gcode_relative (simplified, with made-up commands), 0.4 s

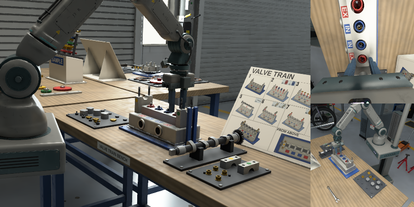R 578 87 948, 0 0 -100, 94 33 0, 38. Base. Camera 50 -1123 1244, 34 92 -21, 94 -34 4

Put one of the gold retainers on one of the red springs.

G91 G1 X-17.8 Y33.1 Z44.9
